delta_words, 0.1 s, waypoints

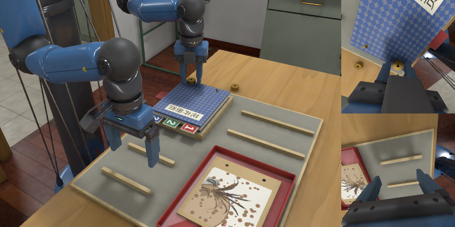R -98 466 490, 1 100 0, -85 1 53, 93. L 47 492 835, 0 100 0, -98 0 20, 37. Base. Camera 558, -2 60 80, 100 4 0

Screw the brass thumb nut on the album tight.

R away 1 tipleft 1 L right 0 ccw 16 B500500500
